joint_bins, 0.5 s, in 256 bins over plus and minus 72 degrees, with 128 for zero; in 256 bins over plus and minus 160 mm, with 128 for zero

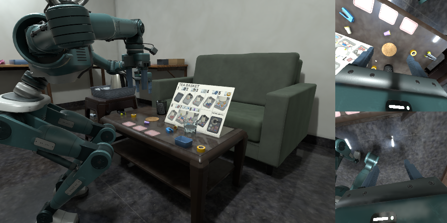R joints 92 63 -82 126 -84 97 25, 359 -239 722, 1 0 -100, 63 -78 0, 70. L joints 53 51 -53 112 70 -104 96, 425 247 624, 1 2 -100, -70 71 0, 92. Torso joints 107. Base. Camera 322 -985 817, 20 94 -26, 98 -21 -1

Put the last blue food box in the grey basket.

128 128 128 128 128 128 128 162 143 84 114 88 117 128 135 214 128 128 128 128
